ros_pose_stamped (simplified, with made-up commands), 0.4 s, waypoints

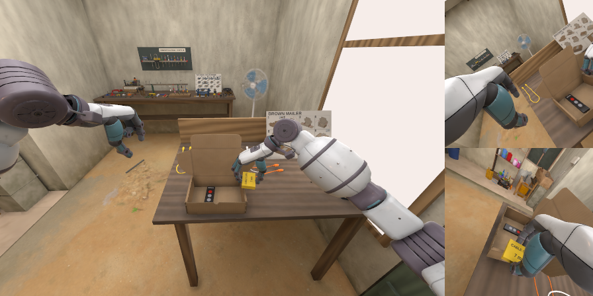R 726 -108 956, -1 0 -100, 19 98 0, 50, tips 21 21 153, 30 91 154, 6 92 154. L 657 274 1165, 25 -4 -97, -95 16 -25, 31, tips 21 -23 153, 21 -93 155, 9 -54 93. Base. Head 0 31. Camera 226 0 1414, 85 0 -52, 0 -100 0
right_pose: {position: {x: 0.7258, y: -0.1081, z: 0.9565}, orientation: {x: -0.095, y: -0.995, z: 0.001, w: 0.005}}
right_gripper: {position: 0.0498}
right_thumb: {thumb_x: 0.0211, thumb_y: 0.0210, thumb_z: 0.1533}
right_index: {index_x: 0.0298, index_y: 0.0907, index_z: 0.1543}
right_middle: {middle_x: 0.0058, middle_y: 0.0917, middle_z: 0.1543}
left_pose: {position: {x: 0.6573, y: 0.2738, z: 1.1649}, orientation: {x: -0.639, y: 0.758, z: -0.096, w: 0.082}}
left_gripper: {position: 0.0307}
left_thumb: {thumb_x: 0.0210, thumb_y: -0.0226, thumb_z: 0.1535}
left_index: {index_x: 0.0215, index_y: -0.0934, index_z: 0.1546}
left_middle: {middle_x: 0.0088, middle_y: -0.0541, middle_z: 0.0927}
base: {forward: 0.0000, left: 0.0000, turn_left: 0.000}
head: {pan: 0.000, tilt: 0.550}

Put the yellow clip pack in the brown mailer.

right_pose: {position: {x: 0.7297, y: -0.0370, z: 0.9568}, orientation: {x: -0.057, y: -0.998, z: 0.003, w: 0.005}}
right_gripper: {position: 0.0353}
right_thumb: {thumb_x: 0.0215, thumb_y: 0.0335, thumb_z: 0.1511}
right_index: {index_x: 0.0297, index_y: 0.0832, index_z: 0.1532}
right_middle: {middle_x: 0.0059, middle_y: 0.0872, middle_z: 0.1533}
left_pose: {position: {x: 0.6581, y: 0.2739, z: 1.1644}, orientation: {x: -0.635, y: 0.762, z: -0.099, w: 0.083}}
left_gripper: {position: 0.0312}
left_thumb: {thumb_x: 0.0210, thumb_y: -0.0228, thumb_z: 0.1535}
left_index: {index_x: 0.0212, index_y: -0.0930, index_z: 0.1546}
left_middle: {middle_x: 0.0088, middle_y: -0.0541, middle_z: 0.0928}
base: {forward: 0.0002, left: 0.0000, turn_left: 0.000}
